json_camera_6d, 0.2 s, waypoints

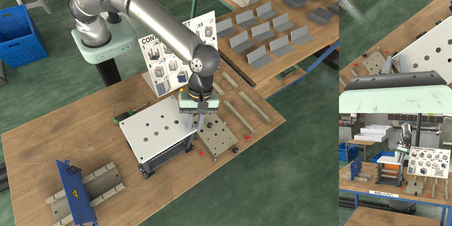R 83 44 558, -1 77 63, -100 0 -3, 21. Base. Camera 750, 2 -47 -88
{"arm": {"position": [0.083, 0.044, 0.558], "rotation": [0.022, 0.635, -0.772, -1.000, 0.003, -0.026], "gripper": 0.021}, "base": [0.000, 0.000, 0.000]}

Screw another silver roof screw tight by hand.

{"arm": {"position": [0.083, 0.043, 0.558], "rotation": [0.330, 0.593, -0.735, -0.937, 0.298, -0.181], "gripper": 0.021}, "base": [0.000, 0.000, 0.000]}
